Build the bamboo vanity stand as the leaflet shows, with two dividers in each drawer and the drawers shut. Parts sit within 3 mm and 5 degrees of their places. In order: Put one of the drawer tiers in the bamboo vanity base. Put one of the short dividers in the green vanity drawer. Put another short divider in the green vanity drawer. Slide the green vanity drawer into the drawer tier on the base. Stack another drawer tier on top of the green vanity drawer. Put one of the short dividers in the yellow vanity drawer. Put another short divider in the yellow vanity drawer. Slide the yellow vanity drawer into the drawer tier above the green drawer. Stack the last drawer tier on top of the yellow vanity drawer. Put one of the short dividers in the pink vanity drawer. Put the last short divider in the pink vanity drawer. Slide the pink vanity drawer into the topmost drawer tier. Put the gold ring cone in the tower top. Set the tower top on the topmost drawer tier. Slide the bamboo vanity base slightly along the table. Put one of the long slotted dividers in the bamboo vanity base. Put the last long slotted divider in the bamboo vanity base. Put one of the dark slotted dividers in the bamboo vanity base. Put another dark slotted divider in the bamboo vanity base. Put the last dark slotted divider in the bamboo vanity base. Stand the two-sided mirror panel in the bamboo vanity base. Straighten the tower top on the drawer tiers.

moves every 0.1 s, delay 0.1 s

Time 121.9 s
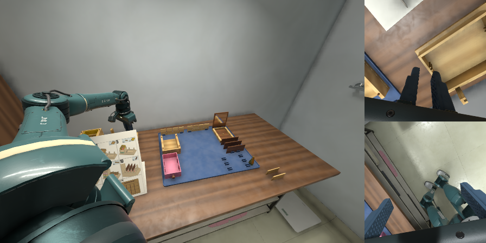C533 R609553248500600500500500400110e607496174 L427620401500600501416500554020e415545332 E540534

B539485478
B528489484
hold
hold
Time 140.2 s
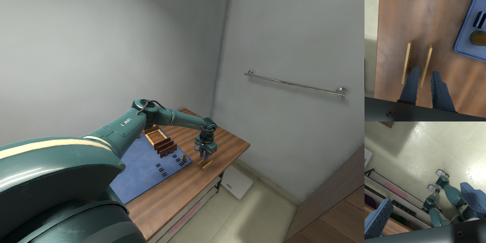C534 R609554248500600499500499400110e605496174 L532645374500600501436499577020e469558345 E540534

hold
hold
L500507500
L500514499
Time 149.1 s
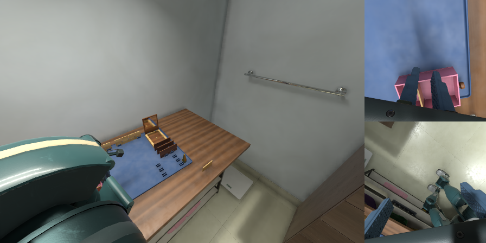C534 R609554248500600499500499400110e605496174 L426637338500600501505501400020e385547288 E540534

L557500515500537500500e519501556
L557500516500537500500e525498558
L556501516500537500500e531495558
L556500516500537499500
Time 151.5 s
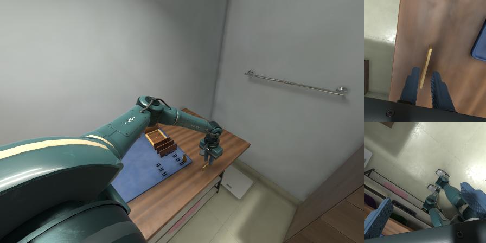C534 R609553248500600499500499400110e605495174 L537644367501600501437500577020e473555345 E540534

L500514500
L500516499
L500513500
L500507500
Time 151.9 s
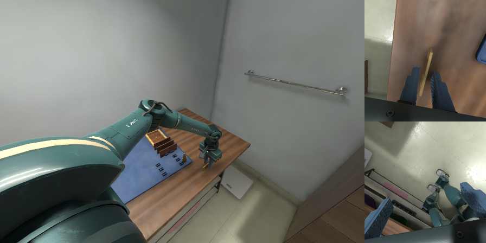C534 R609553248500600499500499400110e605495174 L537650367501600501436500577020e475558344 E540534

hold
hold
L500500500500500501480
hold
hold
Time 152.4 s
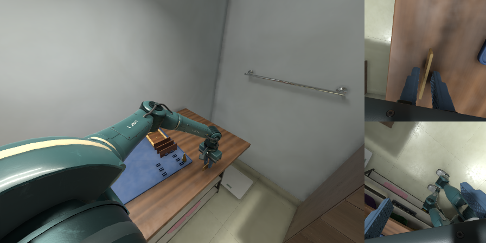C534 R609553248500600499500499400110e605495174 L537651367500600501436499577015e476559344 E540534

hold
hold
hold
L500498500
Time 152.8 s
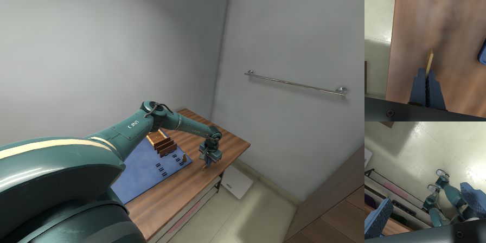C534 R609553248500600499500499400110e605495174 L537651367500600501436499577003e476559344 E540534

L500490500
L500482499500503499500
L500477493499513500500
L500475486499524500500
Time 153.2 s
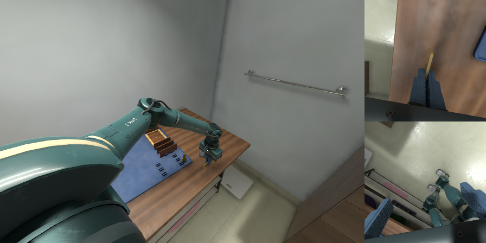C534 R609553248500600499500499400110e605495174 L537644366500600500444500583003e473555345 E540534

L501478482500531500500
L501483482500534500500e496488502
L501487484500530500500e496488501
L501490487500524500500
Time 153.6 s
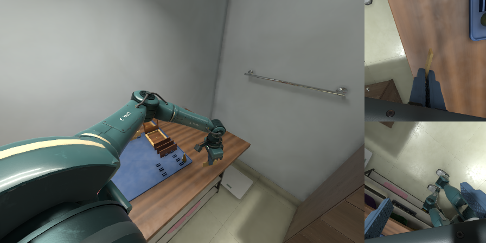C534 R609554248500600499500499400110e605496174 L538637358501600501488499599003e470549346 E540534

L500494490500518500500
L500496493499512500500
hold
L500499500500501500500
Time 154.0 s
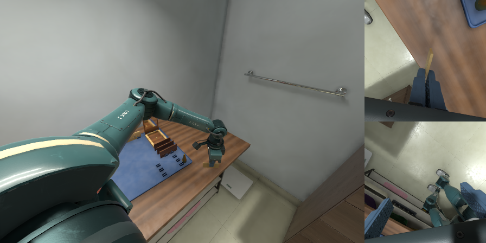C534 R609554248500600499500499400110e605496174 L538635355501600500507500600003e469548347 E540534

hold
L500500500
B499500501
B495501509
B488501525
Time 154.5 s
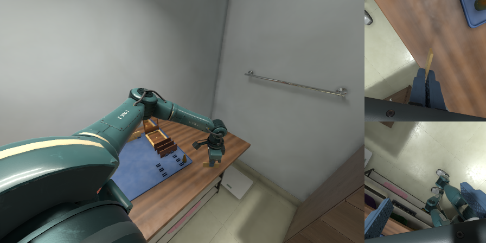C534 R609554248500600499500499400110e604496174 L537635355500600500508500600003e469548346 E540534

B480502542
B474502555
B470502562
B469502565
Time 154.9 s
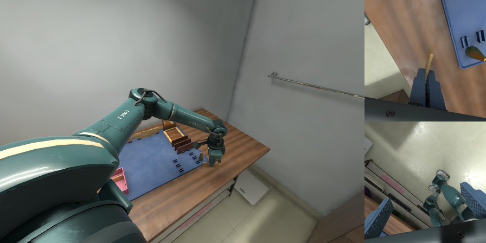C534 R609554248500600499500499400110e605496174 L538635355501600500507500600003e469548346 E540534

B470503561
B474502554
B481502541
B489501525
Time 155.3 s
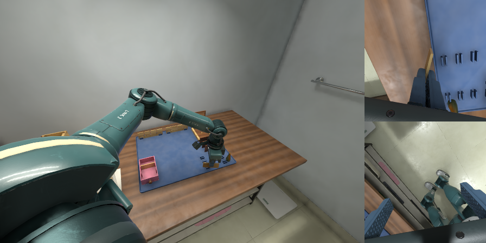C533 R609554248500600499500499400110e605496173 L538634355501600500507500600003e471548347 E540534

B496501511
B497504512
B493510526
B487516543
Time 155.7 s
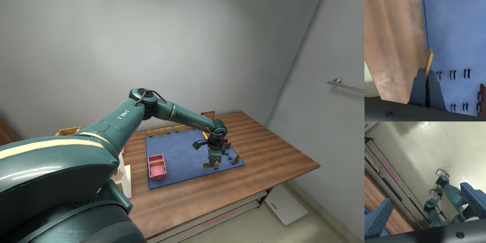C533 R609555248499600499500499400110e604496174 L537635355500600500508500600003e468548347 E540534

B483520556
B481522563
B481523565
B482521561
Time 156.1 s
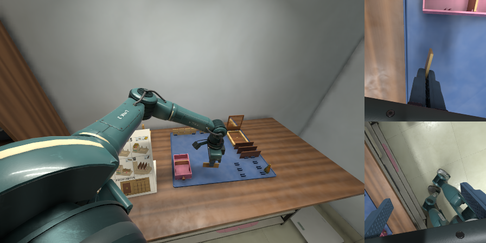C534 R609554248500600499500499400110e605496174 L538635355501600500507500600003e469548347 E540534

B484518552
B488514539
B494508523
hold
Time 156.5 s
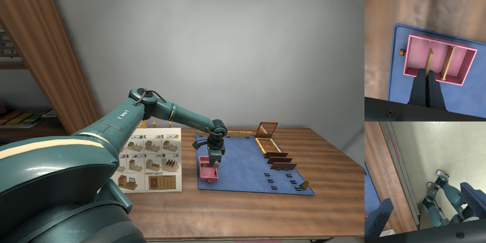C534 R609554248500600499500499400110e605496174 L538635355501600500507500600003e470548347 E540534

hold
hold
hold
hold
